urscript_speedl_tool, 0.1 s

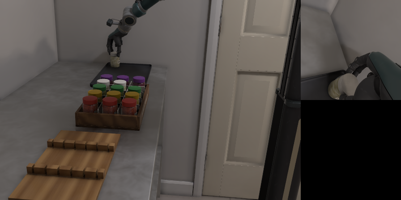R -170 369 1625, 0 100 0, -65 0 76, 42, tips 15 17 125, 24 74 126, 7 74 126, -10 40 66, -21 39 60. Base. Camera 446, 1 36 93, 100 -3 0

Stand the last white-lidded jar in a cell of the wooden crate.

speedl(in_tool([0.000, 0.000, 0.000, 0.00, 0.00, 0.00]), a=5)
rq_move(188)
set_thumb([0.005, 0.037, -0.010])
set_index([-0.001, -0.019, -0.001])
set_middle([-0.005, -0.019, -0.005])
set_ring([0.000, 0.000, 0.000])
set_little([0.000, 0.000, -0.010])
set_base([0.000, 0.000, 0.00])
